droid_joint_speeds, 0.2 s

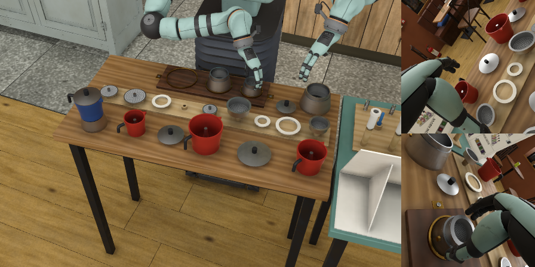R joints 65 14 -68 110 56 -100 89, 375 129 860, 3 2 -100, 77 64 3, 63, tips 13 1 105, 18 77 105, 3 77 105. L joints 44 98 -30 123 103 -63 41, 460 315 1011, 0 0 -100, -93 37 0, 81, tips 13 31 89, 18 -110 90, 3 -111 91. Torso joints 226. Base. Camera 1501 292 1788, -66 -20 -73, -28 96 -1

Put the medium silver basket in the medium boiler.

[-0.01, 0.00, -0.01, 0.00, -0.02, 0.01, -0.01, 0.21, 0.000, 0.000, 0.000, 0.000, 0.000, 0.000, 0.000, 0.000, 0.000, 0.00, 0.00, 0.00, 0.00, 0.00, 0.00, 0.00, 0.00, 0.000, 0.000, 0.000, 0.000, 0.000, 0.000, 0.000, 0.000, 0.000, 0.000, 0.000, 0.000, 0.00]
